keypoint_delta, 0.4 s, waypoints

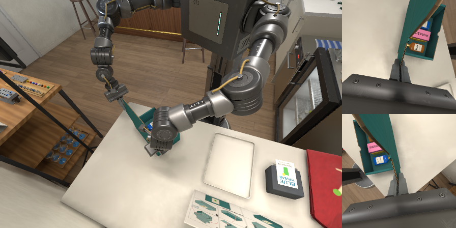R -314 669 557, 23 93 -30, -78 -1 -62, 2. L -120 669 312, -24 93 29, 78 0 62, 2. Base. Camera 852, -7 80 59, 100 8 0

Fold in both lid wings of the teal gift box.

R521500511478500482480500495 L516501517477500485491501484 B500500500
